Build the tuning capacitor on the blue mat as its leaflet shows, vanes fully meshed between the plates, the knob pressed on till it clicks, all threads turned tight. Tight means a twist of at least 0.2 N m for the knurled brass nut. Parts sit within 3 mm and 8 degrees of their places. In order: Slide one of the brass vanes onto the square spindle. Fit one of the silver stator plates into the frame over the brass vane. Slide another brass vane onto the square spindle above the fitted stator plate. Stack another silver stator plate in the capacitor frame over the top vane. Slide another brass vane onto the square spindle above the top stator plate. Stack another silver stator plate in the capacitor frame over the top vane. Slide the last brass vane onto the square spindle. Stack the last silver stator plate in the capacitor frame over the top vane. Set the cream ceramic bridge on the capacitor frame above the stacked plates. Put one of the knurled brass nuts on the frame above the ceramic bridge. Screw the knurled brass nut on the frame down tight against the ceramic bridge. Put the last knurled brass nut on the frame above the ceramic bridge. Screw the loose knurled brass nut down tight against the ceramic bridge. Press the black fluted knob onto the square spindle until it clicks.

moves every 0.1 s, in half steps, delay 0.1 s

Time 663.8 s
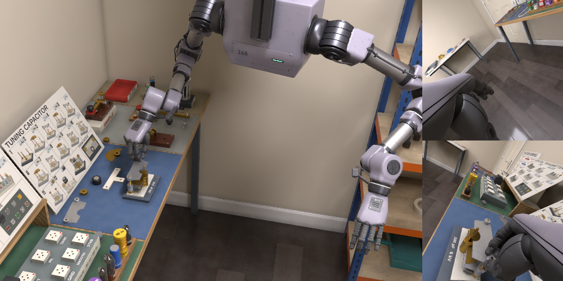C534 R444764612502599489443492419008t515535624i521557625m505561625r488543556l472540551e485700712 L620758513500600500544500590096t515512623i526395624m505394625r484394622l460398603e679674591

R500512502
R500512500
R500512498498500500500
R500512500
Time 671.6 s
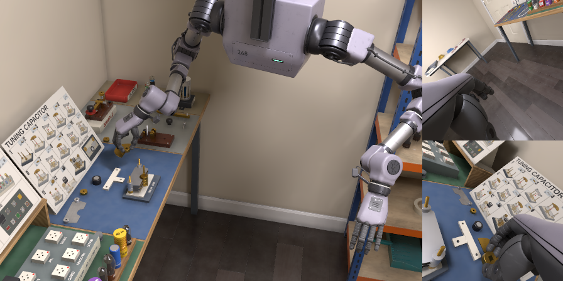C534 R432761623496600499407495463019t515530624i522564625m505563625r488542556l472540551e487703709 L620758513500600500544500590096t515512623i526395624m505394625r484394622l460398603e679674591

R551448417500496500500
R552458415500494500500
R552486415500494500500
R550512421500494500500
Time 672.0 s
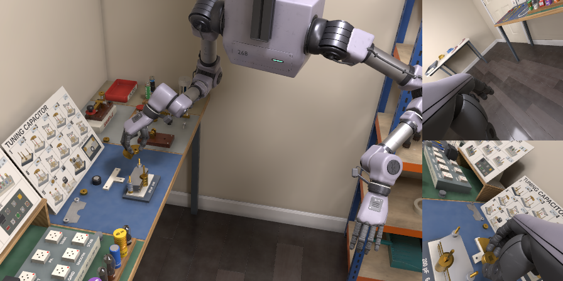C534 R442753608495600498408495460019t515530624i522564625m505563625r488542556l472540551e505717692 L620758513500600500544500590096t515512623i526395624m505394625r484394622l460398603e679674591

R540522439
R525520461
R510512484500498500500
hold
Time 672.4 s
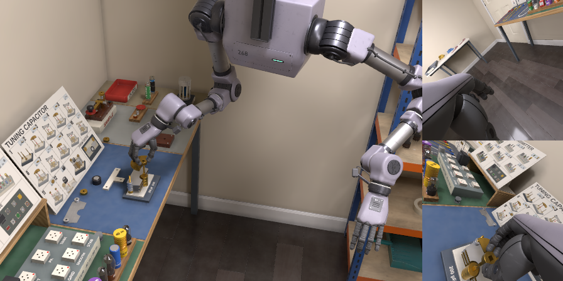C534 R449757597496600499409495458019t515530624i522564625m505563625r488542556l472540551e523721672 L620758513500600500544500590096t515512623i526395624m505394625r484394622l460398603e679674591

hold
hold
hold
R500508502498500500500
R498520502496500501500
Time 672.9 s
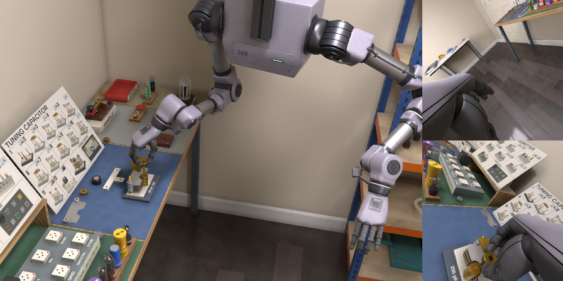C534 R449757597496600498410495458019t515530624i522564625m505563625r488542556l472540551e524721671 L620758513500600500544500590096t515512623i526395624m505394625r484394622l460398603e679674591

R498532502
R500542502
R502544500
R500540500
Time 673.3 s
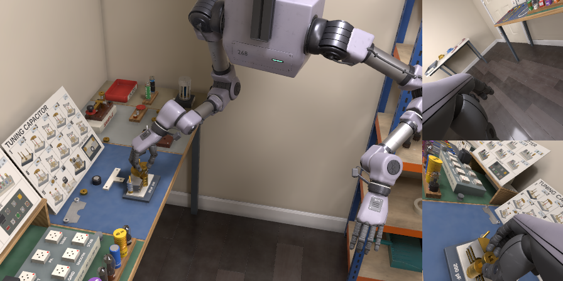C534 R449764597495600497410494458019t515530624i522564625m505563625r488542556l472540551e523721674 L620758513500600500544500590096t515512623i526395624m505394625r484394622l460398603e679674591

R500530500
R500518500t500510497i500495498m500495498r500501500
R500508500t500503499i500498499m500498499r500501500
Rt500499500i500501500m500501500r500499500
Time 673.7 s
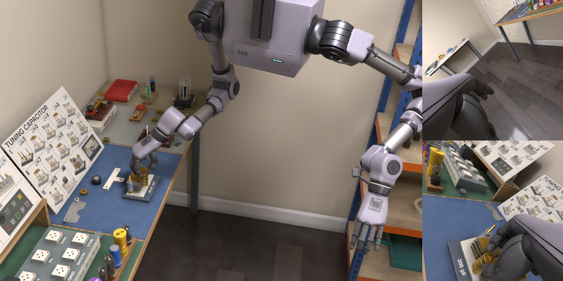C534 R449770597495600497410494458019t514529624i522564625m505563625r488543556l472540551e522721675 L620758513500600500544500590096t515512623i526395624m505394625r484394622l460398603e679674591

Rr500499500
Ri500501500m500501500
Rt500499500i500501500m500501500
Rt500497500i500504500m500503500
Rt500494500i501506500m500506500r500499503l500499502
Rr500499505l500498505
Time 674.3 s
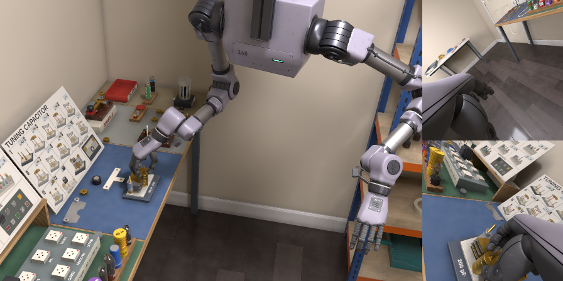C534 R449770597495600497410494458026t514526624i522567625m505566626r488542556l472540551e522721675 L620758513500600500544500590096t515512623i526395624m505394625r484394622l460398603e679674591

Rt500498500r500498506l501498506
Rr500499506l500499505
Rr500500505l500500504
hold
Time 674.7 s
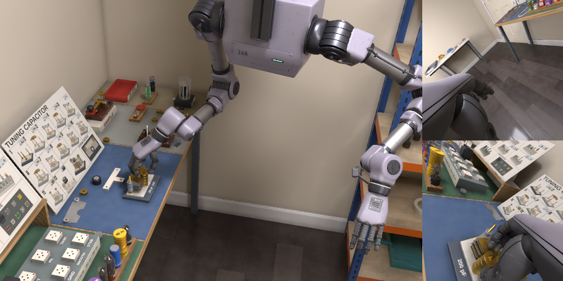C534 R449770597495600497410494458033t515523624i523571625m505571626r489540563l473538557e522721675 L620758513500600500544500590096t515512623i526395624m505394625r484394622l460398603e679674591

Rr500500502
hold
hold
R500484500
R498462500500498500500t500501500i500499500m500497500
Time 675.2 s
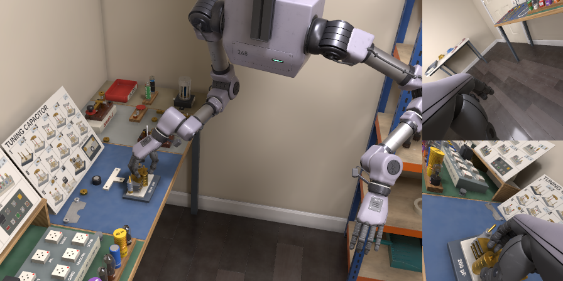C534 R449770597495600497410494458033t515523624i523571625m505571626r489540566l473538559e522721675 L620758513500600500544500590096t515512623i526395624m505394625r484394622l460398603e679674591

R493432496500492500500t500505500i500495500m500495500
R481414494500488500500
R448434484500478500500t500501500i500499500m500499499
R416476473500470500500t501505499i500498500m500496499r500500499
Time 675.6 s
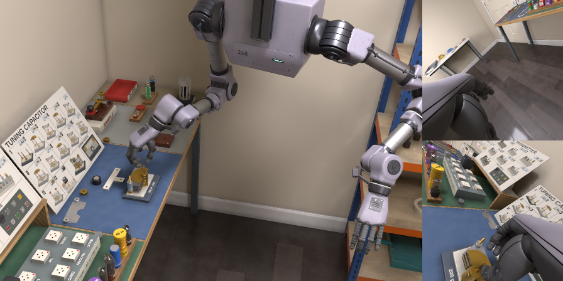C534 R447756596495600496412494452025t515527624i522567625m505566626r489540566l473538559e520721674 L620758513500600500544500590096t515512623i526395624m505394625r484394622l460398603e679674591

R394512468502462500500t501500500i500499500m500499500r500500501
R397532467500462500500t501502500m500499500r500500501
R399544467500462500500t500507499i500496499m500497499r500500499l500500499
R399548467500464502500t500499500i500499500m500501500r500501500l500500501
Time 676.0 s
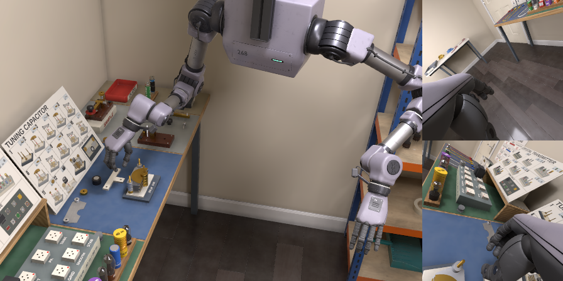C534 R426759589497600496428495431022t516529624i522566625m505565625r489540566l473538559e487721680 L620758513500600500544500590096t515512623i526395624m505394625r484394622l460398603e679674591

R397546467500464502500r500501500
R399548467498464500500i500502501r500500501
R396548469498464500500i500501500
R402546470498466502500
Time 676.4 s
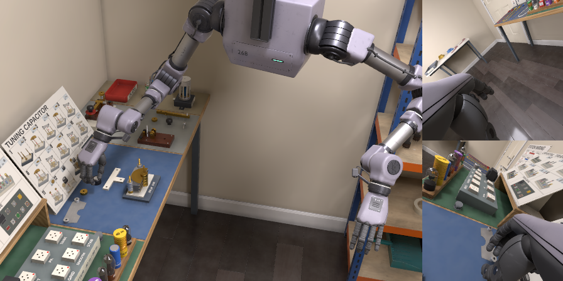C534 R405768582498600495448495415023t515528624i522566625m505566625r489540566l473538560e465716675 L620758513500600500544500590096t515512623i526395624m505394625r484394622l460398603e679674591

R428534476498474502500
R454522484500484502500
R479514493500492502500
R495506497
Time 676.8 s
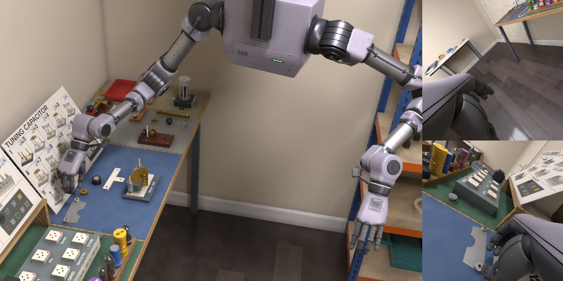C534 R391774577498600494463494407023t515528624i522566625m505566625r489540566l473538560e455713662 L620758513500600500544500590096t515512623i526395624m505394625r484394622l460398603e679674591

hold
R500500498500500500500
hold
hold
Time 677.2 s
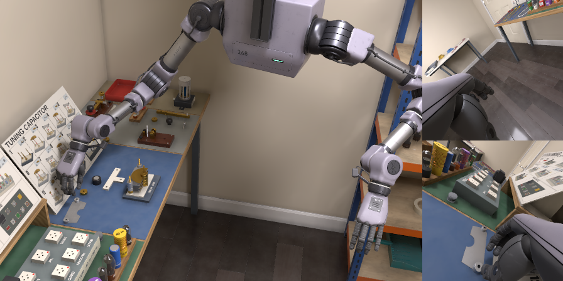C534 R391775577498600494464494407023t515528624i522566625m505566625r489540566l473538560e454713661 L620758513500600500544500590096t515512623i526395624m505394625r484394622l460398603e679674591

R502512500
R502524500
R502536500
R502542500
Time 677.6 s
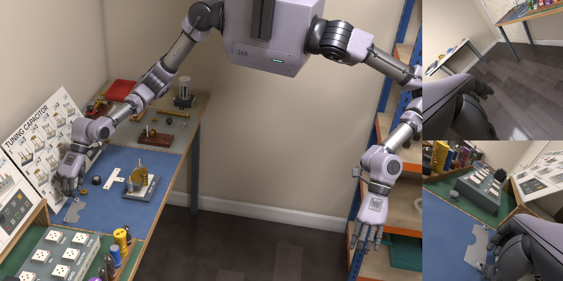C534 R391778577498600494464494407023t515528624i522566625m505566625r489540566l473538560e455713660 L620758513500600500544500590096t515512623i526395624m505394625r484394622l460398603e679674591

R502542500
R502530500
R500516500
hold
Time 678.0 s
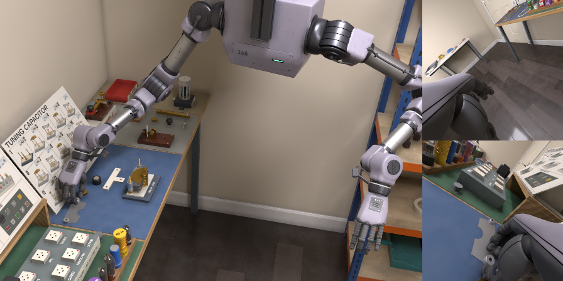C534 R392785577498600494464494407023t515528624i522566625m505566625r489540566l473538560e456715656 L620758513500600500544500590096t515512623i526395624m505394625r484394622l460398603e679674591

hold
Rt499501500i500499500m500499500
Rt499504500i500496500m500495500
hold
Ri500496500m500495500
Rt500504500i500496500m500495500
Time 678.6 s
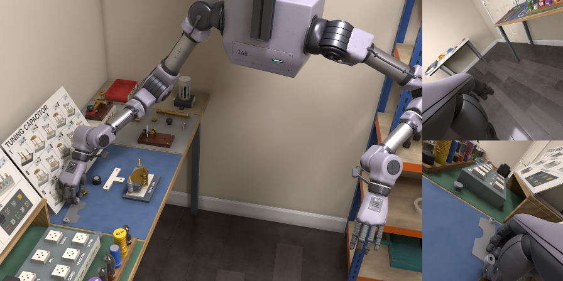C534 R392785577498600494464494407018t515529624i522563625m505562625r489540566l473538560e457715656 L620758513500600500544500590096t515512623i526395624m505394625r484394622l460398603e679674591

Ri500496500m500495500
Rt500504500i500495500m500495500
Rt500499500i500495500m500501500
Rt500503500i500499500m500498499
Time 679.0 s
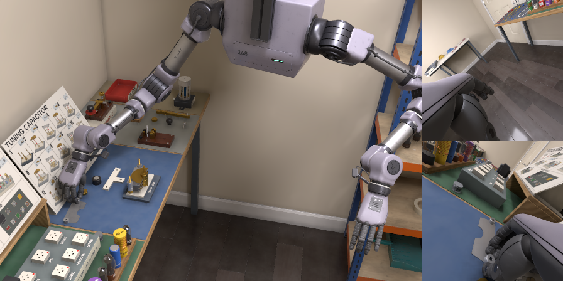C534 R392785577498600494464494407013t515531625i521559625m505558626r489540566l473538560e457715656 L620758513500600500544500590096t515512623i526395624m505394625r484394622l460398603e679674591

Rt501508498i500498499m500496498r500500498l500500498
Rt501513496i500496498m500493497r500500497
Rt502514496i500495498m500493497l500500497
Rt501514496i500494498m500492497r500500497
